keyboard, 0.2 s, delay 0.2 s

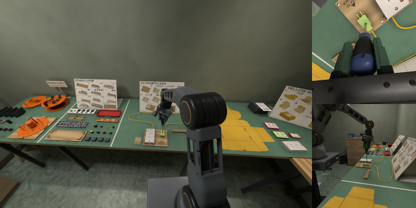R 50 549 477, -9 98 -16, -85 0 53, 31. Base. Camera 745, 0 65 76, 100 0 0

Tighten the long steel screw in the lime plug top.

> a1 f1 e26 x9
